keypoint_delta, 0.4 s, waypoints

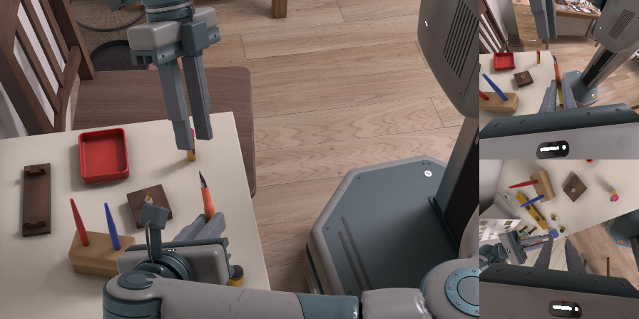R -62 755 631, 16 84 -52, 59 34 73, 30. L -39 829 533, 26 56 79, 95 -30 -10, 13. Base. Camera 1787, 0 79 62, 100 0 0

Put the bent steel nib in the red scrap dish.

R507525465511479479502490479 L500500500488504501512496498 B500500500
